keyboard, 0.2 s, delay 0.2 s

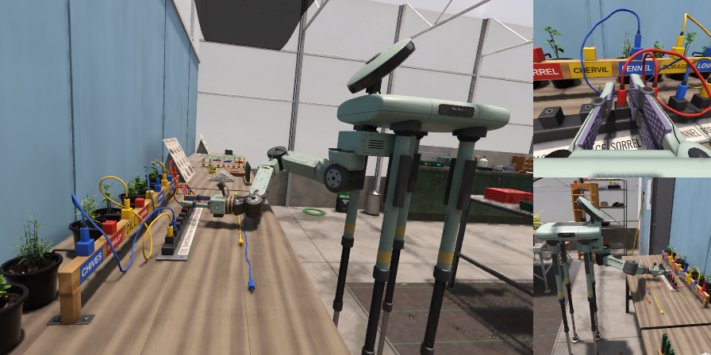R -272 276 982, -100 4 4, 4 -1 100, 22. Base. Camera 1174, 1 16 99, 100 -8 0

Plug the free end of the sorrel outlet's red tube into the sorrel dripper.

> d16 r17 w1 q1 l1 x3
